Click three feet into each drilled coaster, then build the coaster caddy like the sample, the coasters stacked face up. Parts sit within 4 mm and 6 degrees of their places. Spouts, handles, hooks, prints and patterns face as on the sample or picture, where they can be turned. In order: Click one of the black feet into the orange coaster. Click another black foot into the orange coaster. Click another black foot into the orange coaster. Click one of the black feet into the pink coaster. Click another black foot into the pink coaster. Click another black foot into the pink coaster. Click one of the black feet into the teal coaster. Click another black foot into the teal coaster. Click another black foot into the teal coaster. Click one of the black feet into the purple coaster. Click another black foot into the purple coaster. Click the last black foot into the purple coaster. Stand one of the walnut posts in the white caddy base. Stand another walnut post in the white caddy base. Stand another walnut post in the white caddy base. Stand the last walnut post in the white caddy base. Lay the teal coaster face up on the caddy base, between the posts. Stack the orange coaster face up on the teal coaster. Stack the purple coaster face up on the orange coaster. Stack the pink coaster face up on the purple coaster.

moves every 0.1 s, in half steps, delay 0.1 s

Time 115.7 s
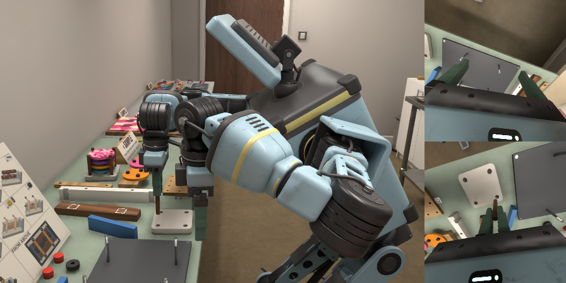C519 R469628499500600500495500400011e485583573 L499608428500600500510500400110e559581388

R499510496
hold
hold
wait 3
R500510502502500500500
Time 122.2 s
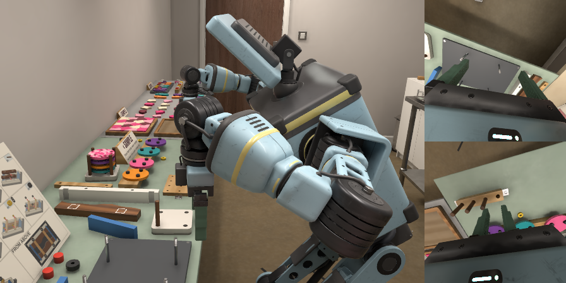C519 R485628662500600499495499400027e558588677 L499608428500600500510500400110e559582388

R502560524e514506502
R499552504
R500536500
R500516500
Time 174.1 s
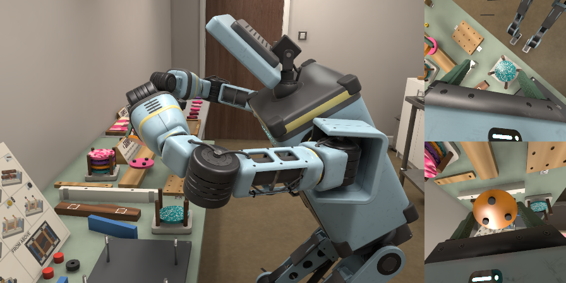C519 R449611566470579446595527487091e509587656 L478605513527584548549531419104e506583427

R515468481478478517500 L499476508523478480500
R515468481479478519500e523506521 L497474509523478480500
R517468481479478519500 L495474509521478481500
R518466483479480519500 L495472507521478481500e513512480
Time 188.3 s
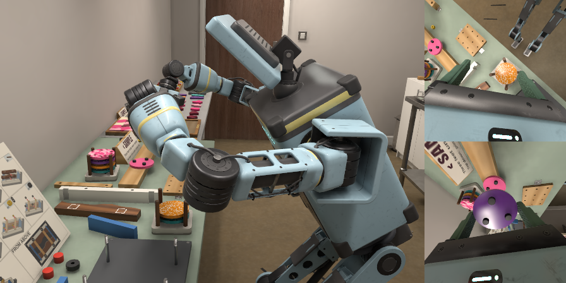C519 R453608619471578444595528489091e538592673 L478602513527581552552533421104e506586426

R513462427477476520500 L497470509523478480500
R515462427479476519500 L497470509523476480500
R515462427479478521500 L497470509523478478500
R516462429477478522500 L495468509523478480500e513512480
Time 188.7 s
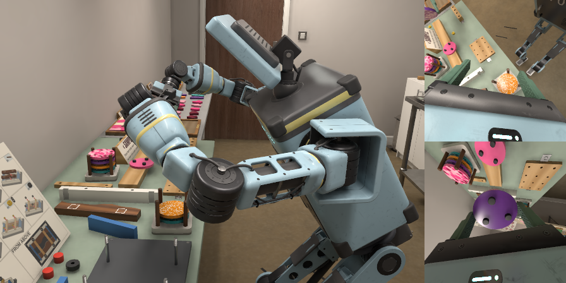C519 R456600603471563428591542500091e537593673 L478596515529567569570535438104e508590423

R516462429477478520500 L495470509523478480500
R515460427477476520500 L495468507523478480500
R518462429479476519500e478508491 L495468507523478480500
R518462431479478519500e474508488 L493470505523476478500
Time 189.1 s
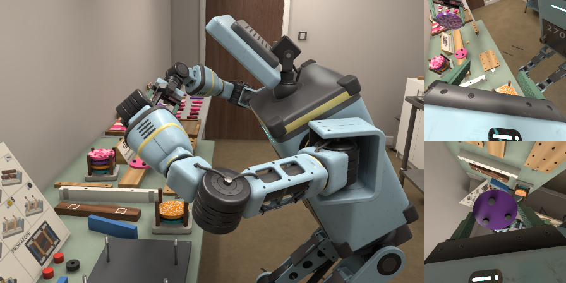C519 R459592588476545414583556507091e533595671 L477589517525549583584533456104e511593418

R518460429477478522500e472514486 L493468505523476478500
R518462429477478522500 L493468505523478480500
R518462431477478520500 L493470507523478480500
R520462430479478519500 L493470505523478478500
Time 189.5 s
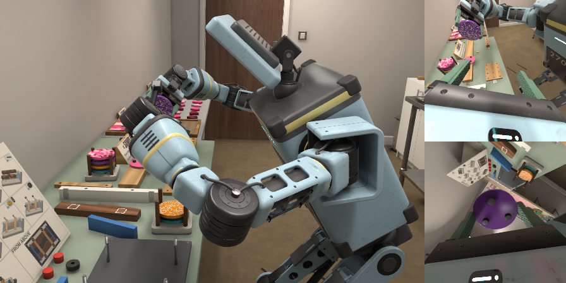C519 R463584573485528405572569509091e526599667 L475582518516531594594525476104e515597414

R519462428479476521500 L493468505523478480500
R519462426477478522500e447528459 L491468507523478480500
R520462418477478520500e444528454 L490468514523478480500
R523464412478480517500e439528443 L491470520523478480500
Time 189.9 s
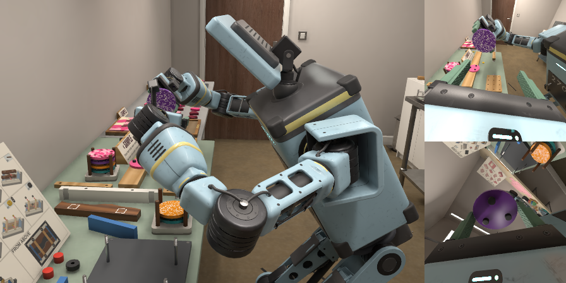C519 R467576557499511401559581508091e515606658 L473575519503513599599512496104e518599411

R518474418484484515500e443522442 L491476534520482483500
R514482429489490510500e454512452 L491480546514486488500
R508492448495494505500 L493490546507492493500
R505496467 L497496533
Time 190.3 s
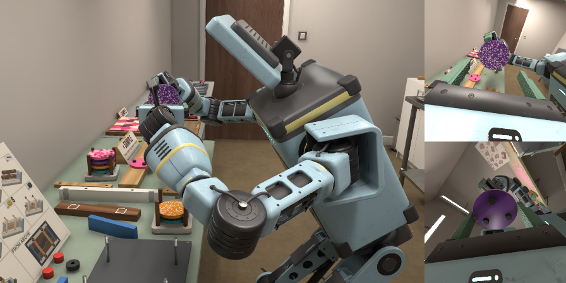C519 R471571540509501400550586505091e505609648 L471571527491500600600501509104e515598414

R502498486 L498498516
R501500496
hold
hold
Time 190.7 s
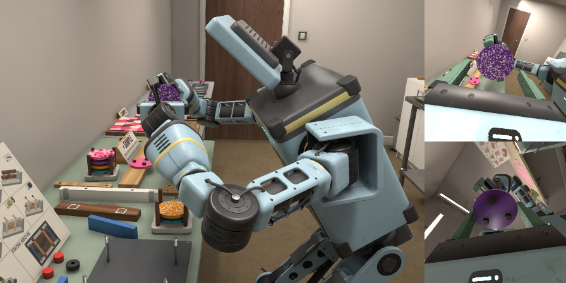C519 R471570537510500400550587505091e504609647 L471570530491500600600500509104e514598415

hold
L499502508
L499500518
L499500531
L497500537
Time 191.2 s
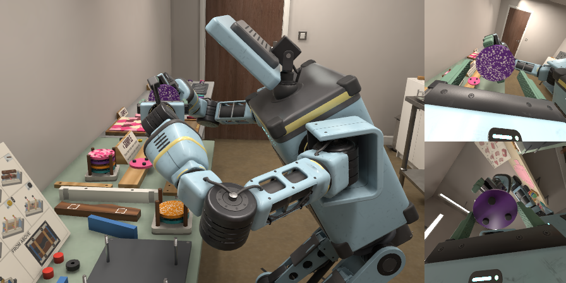C519 R471570537510500400550587505091e504609647 L470570534491500600600500509104e512597417

L499500531
L499500518
L499500508
hold
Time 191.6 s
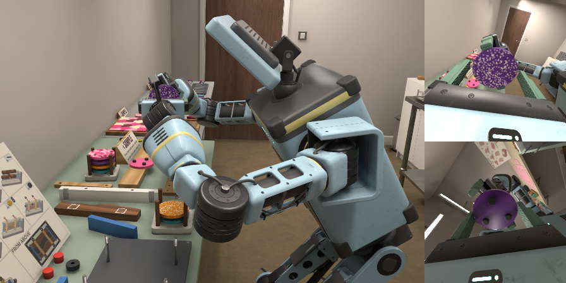C519 R471570538510500400550587505091e504609647 L470570539491500600600500509104e510596420

hold
L500500500500498500480
hold
hold
hold
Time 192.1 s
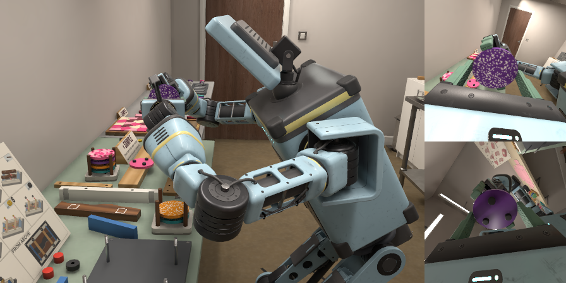C519 R471570538510500400550587505091e504609647 L470570539490500600600500510091e510595420

hold
hold
R500500500500500500513 L500500500500500500490
hold
hold
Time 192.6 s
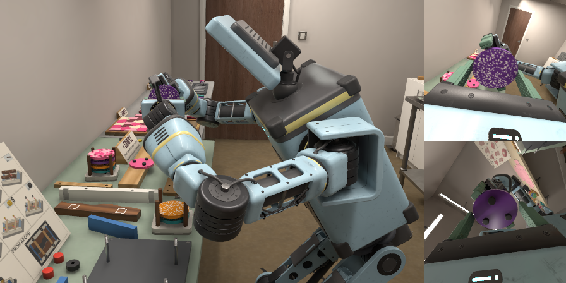C519 R471570537510500400550586505104e504609647 L470570539490500600600500510091e510595420

hold
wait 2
R498500514 L502498486
R495502533500502500500 L503500469500502500500e515506481
R490508556503506495500 L506506448497506505500e524512472
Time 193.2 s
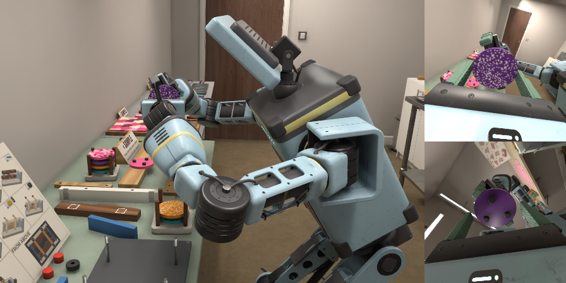C519 R471571541509500400550586505104e505609649 L470570535490500600600500510091e512596418

R486516571509510491500 L511512438491510509500e528518470
R480526568516516485500 L510522446484516515500e517514481
R476532558522520483500 L511526464478520517500
R474536544523522480500 L509530480477522520500
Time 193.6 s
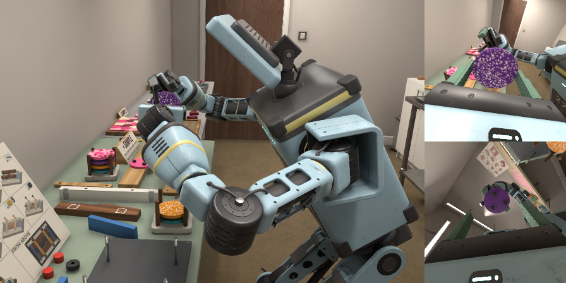C519 R467576554499511401559580508104e515605659 L473575525501511599599510498091e515598414

R475538536523524478500 L508530489477524522500
R476538532523524478500 L509530493477524520500
R477538534523524478500 L509530493477522520500
R479538534523522478500 L507530493477522522500
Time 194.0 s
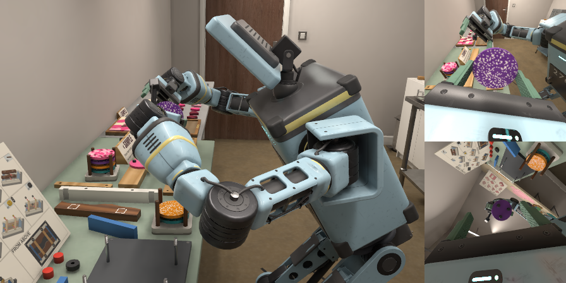C519 R462584562485528405573568509104e520599664 L474581522514529595595523479091e513596417

R480538531523522478500 L507530493477522522500
R479538534523524480500 L507530491477522520500
R479538534523524480500 L507530491477522520500
R481538533523524478500 L506530489477522520500
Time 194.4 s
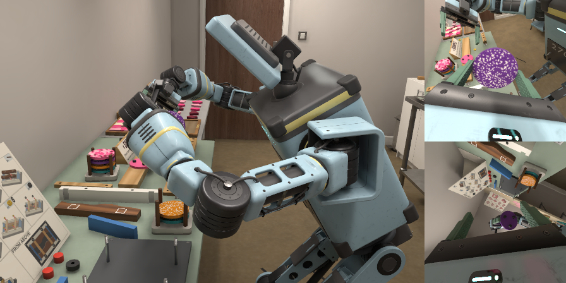C519 R457592569475547415584555506104e522595665 L476588521524547585585532459091e509592421

R481538533523522478500e500482502 L504528489479522519500
R481538535523522478500 L504530489477524520500
R481538535523524480500 L504530489477522520500
R481538535523524480500 L504528489477522522500
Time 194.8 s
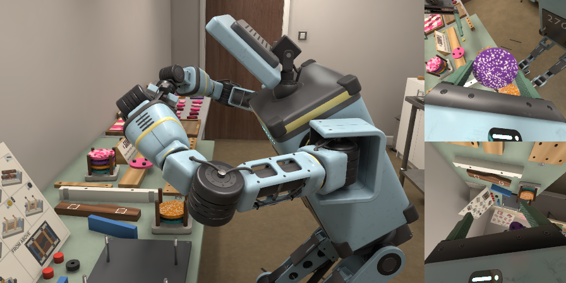C519 R453600577471564429592540498104e521592665 L477594518529564571572535439091e507588425

R483536535521524479500 L504528487477522522500
R483536535521524479500 L502528488477522520500
R483538535523522478500 L502530488479522519500e492478515
R483536535523522478500 L502528488479522519500
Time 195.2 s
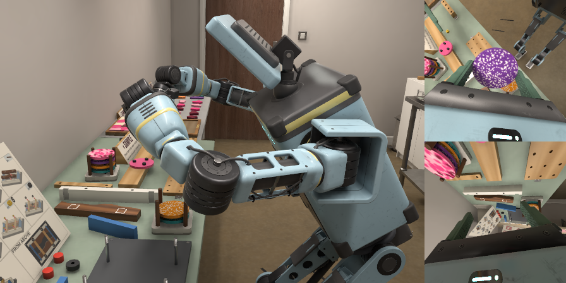C519 R449608584471579446596526487104e518591663 L478600516528579554555533423091e505584428

R485536535523522480500 L502526488477522520500
R485534537523524480500 L502526488477522522500
R485536537523524478500 L502528488477524522500
R487534534523524478500e477488481 L500526488477524520500
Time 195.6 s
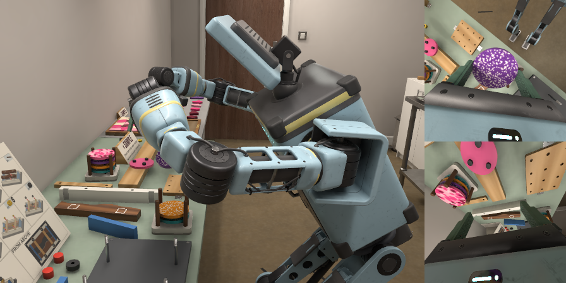C519 R446616592477591465596514474104e513590659 L478606513522591535536526410091e504581431

R487534534523522480500 L500526488477522520500
R485534537523522480500 L500526488477522522500
R487538536523524478500 L500530488477522522500
R487542536523524478500 L500534488479522519500
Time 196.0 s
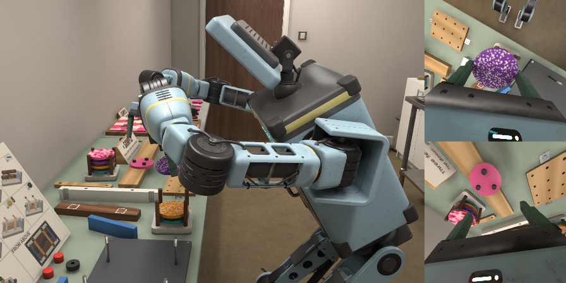C519 R443624600488598484591505460104e508589655 L478612510512598515517513402091e502578434

R487550534523522480500 L498542488479522519500
R490558528518518483500 L499552490482518517500
R493562521514514488500 L501556492488514512500
R496550513509508493500 L501548496493508505500e498514500
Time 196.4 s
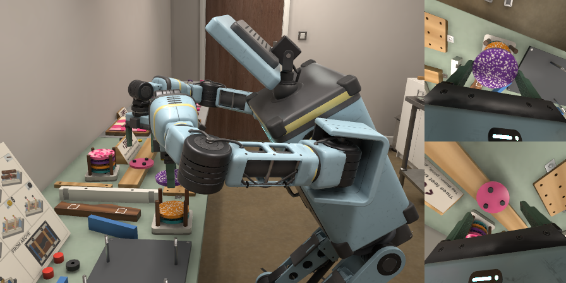C519 R441636606499600498585500447104e503592650 L478623508501600501503501400091e502580435

R499536504 L500532498e500508498
R500516500 L500516500
R502506500
hold
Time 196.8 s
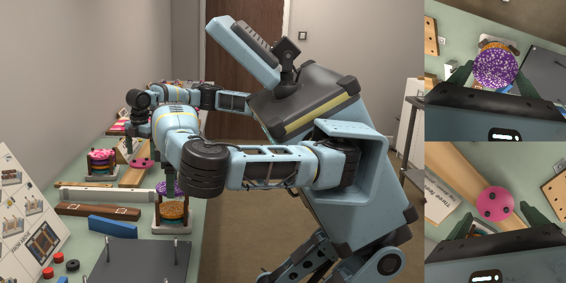C519 R441640606501600500584499446104e503593650 L478628508500600500501500400091e501582435

hold
hold
R500506500 L500504500
R500516500 L500510500
R500526500 L500516500
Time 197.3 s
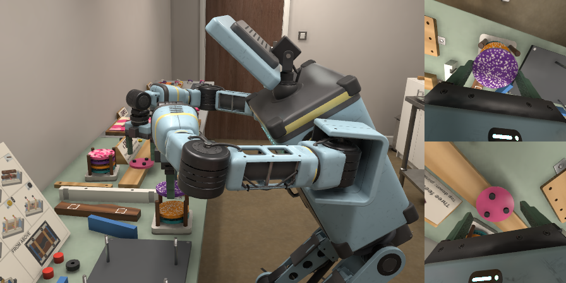C519 R441642606501600500584499447104e503594650 L478629508501600500502500400091e501582435

R500532500e502504502 L500518500
R500528500 L502518500
R500518500 L502518500
L500522500
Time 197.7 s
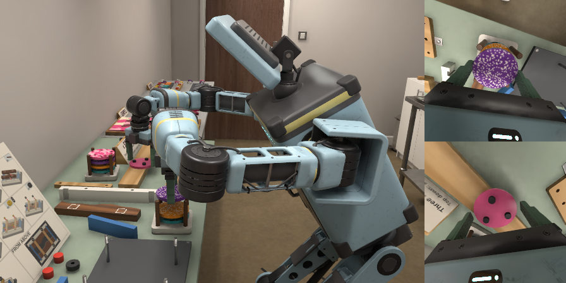C519 R441648606501600500584499446104e503595650 L478633508501600500502500400091e501584435

L500524500
R500500500 L500526500
L500524500
L500518500
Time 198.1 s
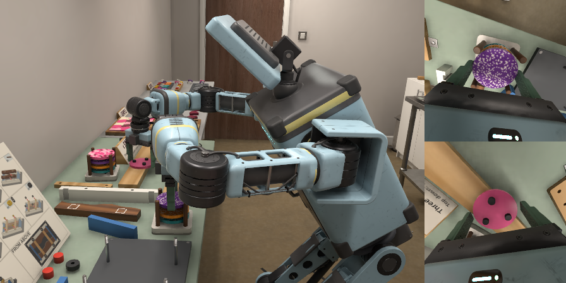C519 R441648606501600500584499447104e504595650 L478638508501600500502500400091e501587435

L500512500
L500508500
L500506500
hold
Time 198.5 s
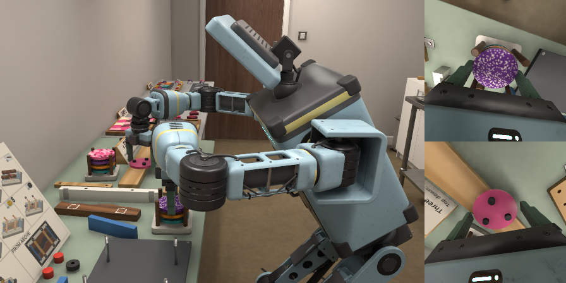C519 R441648606501600500584499447104e504595650 L478640508500600500502500400091e501588435

hold
R500500498500500500480 L500502500500500500513
hold
hold
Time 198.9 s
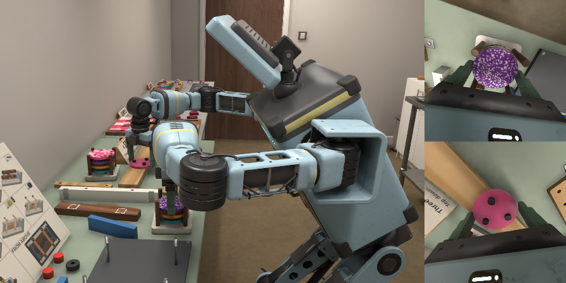C519 R441648606501600500584499446091e503595650 L478640508500600500502500400104e501588435

hold
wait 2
R500486500500500500490 L500486500
R500470500 L500468500
R500444498498498502500 L500444500
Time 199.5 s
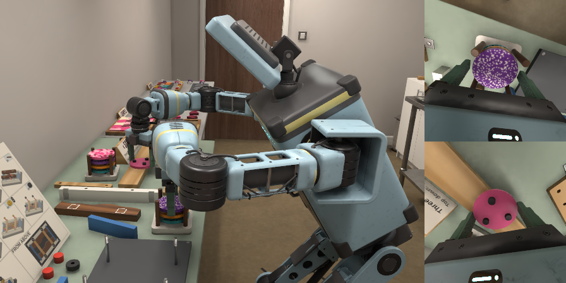C519 R441646606501600500585500447091e503594650 L478638508500600500502500400104e501587435

R503426493495494505500 L500426500502498500500e503454504
R506420483489488510500 L500412502507492495500e504454501
R510428470482482517500 L501412504512486488500e505466495
R511444466479478519500 L501432506518482483500
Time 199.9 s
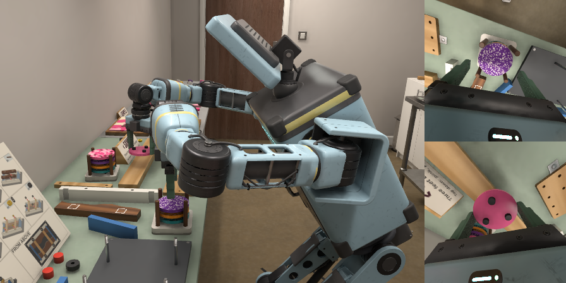C519 R441631604495600494588501452091e506590652 L478622508503600504506504400104e502579435

R513456464479478519500 L501454508521480481500
R513464464479478519500 L500468510523478478500
R513468464477478520500 L499474508523478478500
R513466464477478520500 L501474508521478481500
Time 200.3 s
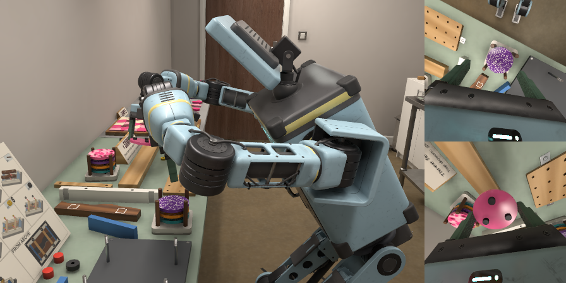C519 R444622596483596477594509467091e511590657 L478612510515597521522517404104e503580432

R515464463477478520500 L500472510521478481500
R515464463479478519500e525500520 L500472510523478480500
R513466464479478521500e520498515 L499474508523478478500
R515464463479478521500e523500517 L499472508523478480500
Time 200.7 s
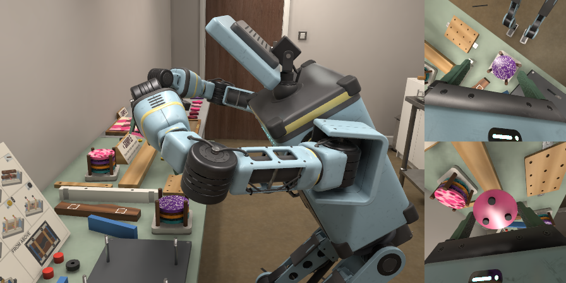C519 R447614588474587458596519480091e516590661 L478606512524589540541528413104e505583429

R517464465477476520500 L497472509523478480500
R517464465477476520500 L497472509521478479500
R515464463479478519500 L497470509521478479500
R515464465479478519500 L497470509523478480500
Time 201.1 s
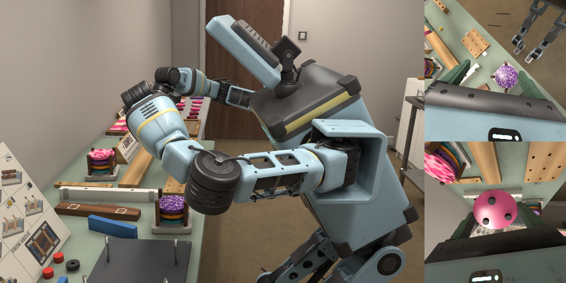C519 R451607580470574440595531492091e519592664 L478600514529576558559533426104e506586425

R517462465477478520500 L497470509523478480500
R519462465477478520500 L497470509523478480500
R519462465479478521500 L497470509523478480500
R517462465479478521500 L495470507521478481500
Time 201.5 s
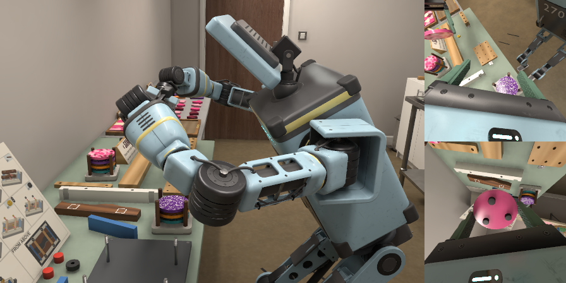C519 R455599573471559425589545501091e521594665 L477593515528561574575535443104e509590421

R519462465477476520500 L495470507521478481500
R519462467477476520500 L495468507523478478500
R519462467479478519500 L495470507523478478500
R521462466479478519500 L493468507523478480500e517510479
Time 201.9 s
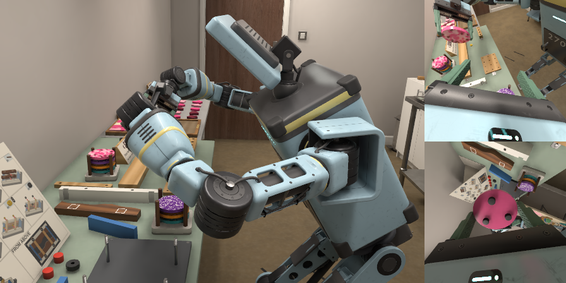C519 R458590566478542412581559507091e521597664 L476587517523543587588530462104e512594417

R521462466477478520500e488514490 L493470505523478480500
R521462466477478520500e486518488 L493470505523478480500
R522462468479478521500e481522485 L493470505521478481500
R521464466479476521500e477526479 L493468505521478481500
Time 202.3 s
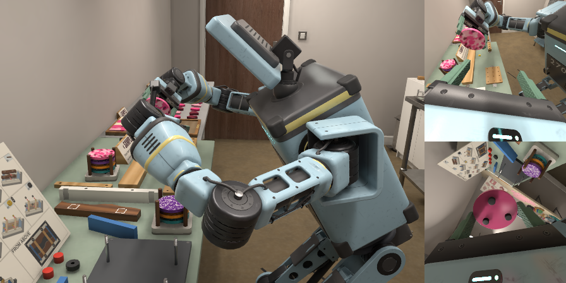C519 R463582558488524404569571509091e518601662 L475580518512525596596521482104e516597413

R521462464479478519500 L493468507523478480500
R524462456479478519500 L492470513523478480500
R525466450479478519500 L489472522521478481500
R520472442482482515500 L489476536518482483500
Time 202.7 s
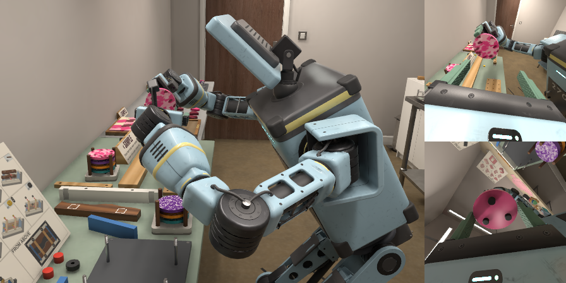C519 R468574550502508400556582508091e510607654 L473573520499508600600508501104e518598411

R515480441487488510500e461514457 L493482546514486488500
R511488452493494505500e473502472 L494490541
R507496467 L497494531504498497500
R504498483 L498500516
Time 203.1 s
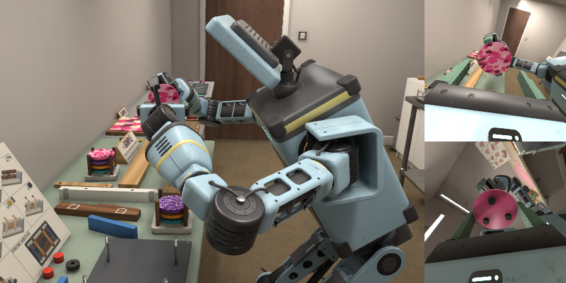C519 R471570539510500400550586505091e504609647 L471570529491500600600500509104e515597414

L499502506
hold
hold
hold
L499498508
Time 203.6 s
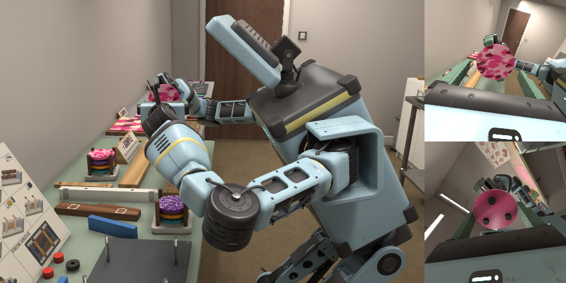C519 R471570537510500400550586505091e504609647 L471570530491500600600500509104e514597415

L498498516
L498498529
L497500537
L497500533
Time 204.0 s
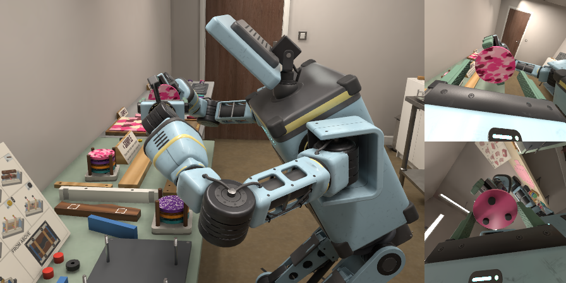C519 R471570537510500400550586505091e504609647 L470570536491500600600500509104e511595418

L497500521
R500500500 L499500508
hold
hold
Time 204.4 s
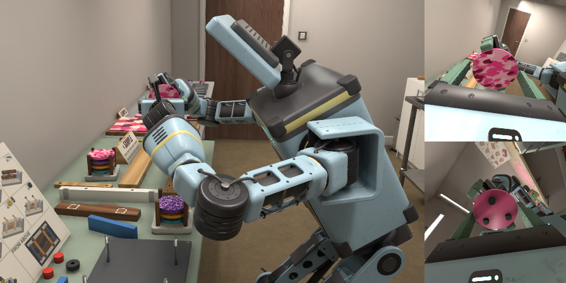C519 R471570537510500400550586505091e504609647 L470570539491500600600500509104e510595420

L500500500500500500480
hold
hold
hold
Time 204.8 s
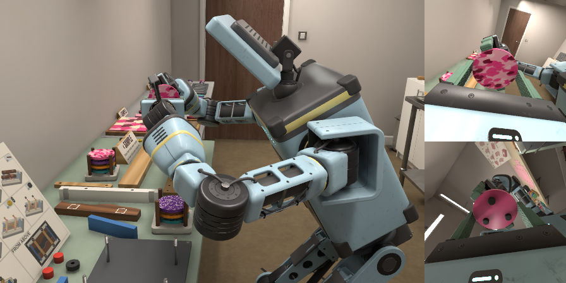C519 R471570537509500400550586505091e504609647 L470570539491500600600500509091e510595420

hold
hold
R500500500500500502513 L500500500500500500490
hold
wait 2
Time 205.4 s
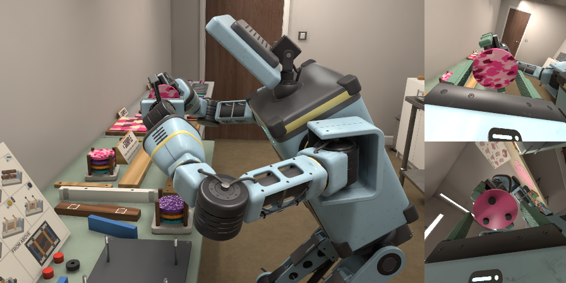C519 R471570538509501400549587505104e504609647 L470570539491500600600500509091e510595420

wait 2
L502500486
R500500502 L503500469498500502500
R501500504 L506506448495504505500
R499500506 L511512436491510509500
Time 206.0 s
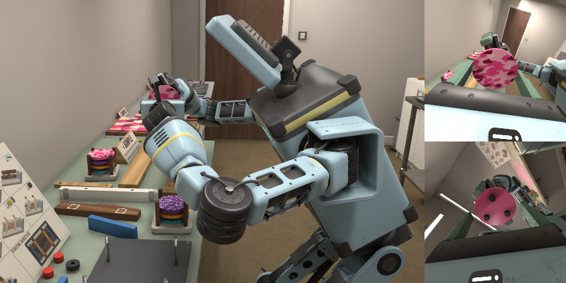C519 R471570538509500400549587505104e504609647 L471570533492501600600502508091e513596416

R499500508 L510522446484516515500
R497500509 L509528464478520517500
R498500512 L509530482477524520500
R498500514 L509528491477524520500
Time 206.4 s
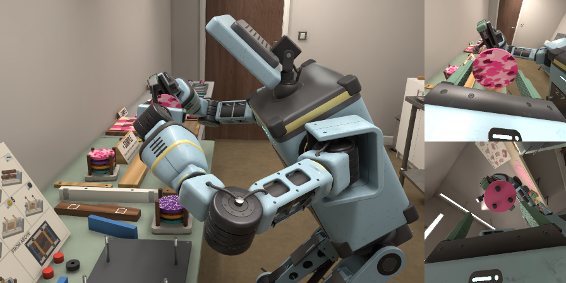C519 R471570540509501400549587505104e505609648 L473576524505515599599514493091e515598414

R498500516 L509530493477522520500e486480514
R499500518 L509530493477522522500e488478512
R499500518 L507530491479522521500
R499500520 L507530493477522520500
